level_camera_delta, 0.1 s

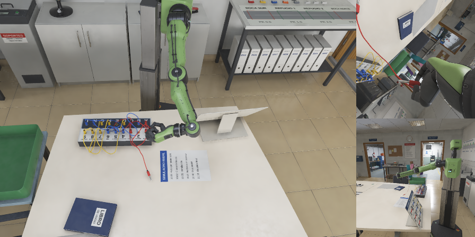R -64 978 733, -78 10 61, -57 27 -77, 2, tips 15 34 106, 19 56 107, 6 46 63, -10 43 56. Base. Camera 1358, 6 77 63, 100 -8 0

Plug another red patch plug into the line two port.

R500539523494501508499t504518489i504482487m500500500r500500500 B500500500
